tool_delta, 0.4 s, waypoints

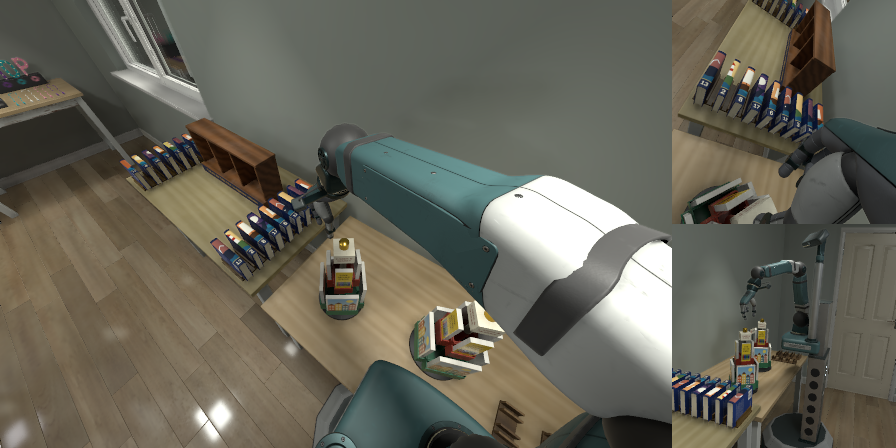R -27 412 334, 11 97 -22, -45 24 86, 28, tips 15 18 124, 15 76 125, 6 44 74. Base. Head 37 50. Camera 873, 0 77 64, 100 0 0

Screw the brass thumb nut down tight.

done
